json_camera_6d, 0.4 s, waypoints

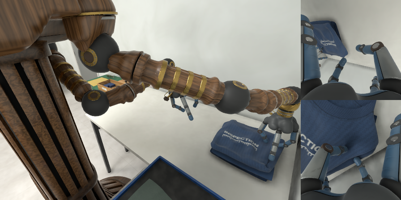R 659 228 798, 9 88 46, 77 23 -60, 37, tips 0 -29 179, 143 0 160, 0 28 179, -146 0 157. L 230 43 897, 49 80 34, -86 41 29, 51, tips 0 35 179, 140 0 163, 0 -35 179, -144 0 159. Base. Camera 694, -8 -88 -47
{"right": {"position": [0.659, 0.228, 0.798], "rotation": [0.637, -0.406, 0.655, 0.766, 0.233, -0.599], "gripper": 0.037, "thumb": [0.000, -0.029, 0.179], "index": [0.143, 0.000, 0.160], "middle": [0.000, 0.028, 0.179], "ring": [-0.146, 0.000, 0.157]}, "left": {"position": [0.230, 0.043, 0.897], "rotation": [-0.095, 0.440, -0.893, -0.865, 0.408, 0.293], "gripper": 0.051, "thumb": [0.000, 0.035, 0.179], "index": [0.140, 0.000, 0.163], "middle": [0.000, -0.035, 0.179], "ring": [-0.144, 0.000, 0.159]}, "base": [0.000, 0.000, 0.000]}

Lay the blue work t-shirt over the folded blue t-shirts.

{"right": {"position": [0.659, 0.231, 0.800], "rotation": [0.636, -0.408, 0.656, 0.768, 0.242, -0.594], "gripper": 0.035, "thumb": [0.000, -0.027, 0.179], "index": [0.146, 0.000, 0.157], "middle": [0.000, 0.025, 0.179], "ring": [-0.146, 0.000, 0.158]}, "left": {"position": [0.230, 0.043, 0.897], "rotation": [-0.095, 0.440, -0.893, -0.865, 0.408, 0.293], "gripper": 0.051, "thumb": [0.000, 0.036, 0.178], "index": [0.146, 0.000, 0.157], "middle": [0.000, -0.035, 0.179], "ring": [-0.147, 0.000, 0.157]}, "base": [0.000, 0.000, 0.000]}
